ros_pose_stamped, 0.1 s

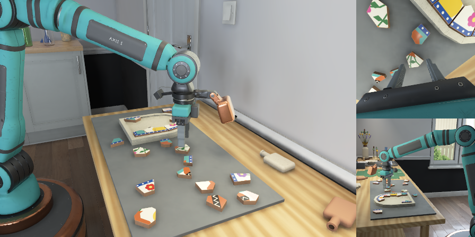R 415 -585 832, 0 0 -100, 88 48 0, 55. Camera -158 -1074 1204, 69 62 -38, 67 -75 0
pose: {position: {x: 0.4148, y: -0.5848, z: 0.8321}, orientation: {x: 0.508, y: 0.861, z: 0.000, w: 0.000}}
gripper: {position: 0.0549}

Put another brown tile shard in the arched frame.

pose: {position: {x: 0.4151, y: -0.5848, z: 0.8295}, orientation: {x: 0.508, y: 0.861, z: 0.000, w: 0.000}}
